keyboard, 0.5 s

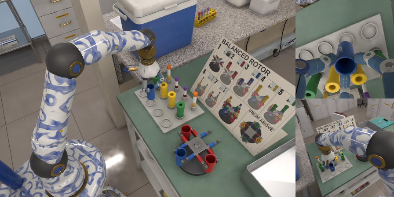R -39 731 698, 0 100 2, 39 -2 92, 33, tips 0 -23 147, 22 13 147, -22 13 147. Camera 1741, -5 76 65, 100 7 0

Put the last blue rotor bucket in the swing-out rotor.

> d41 r45 s43 i8 e16 l7 x15 thumb 0 2 -2 index -2 -1 -2 middle 3 -2 -3
